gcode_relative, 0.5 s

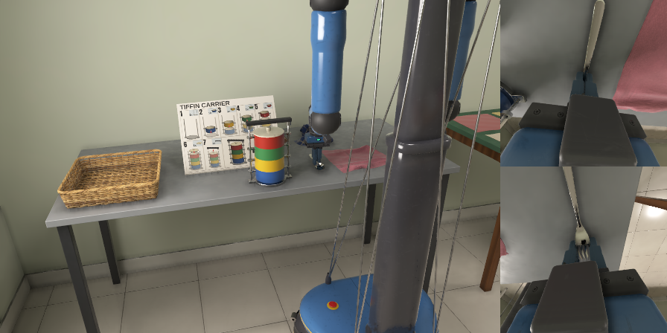R 289 -342 18, 0 1 -100, 7 -100 -1, 24. L 347 135 22, 0 0 -100, -10 -100 0, 6. Base. Camera -1108 702 715, 89 -17 -42, -21 -98 -4

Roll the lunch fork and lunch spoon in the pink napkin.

T1 G91 G1 X14.6 Y-0.5 Z18.5 A-0.1 B0.1 C4.8 S0.2
T2 G91 G1 X3.1 Y-21.3 Z31.0 A0.1 B-0.1 C-10.1 S0.0
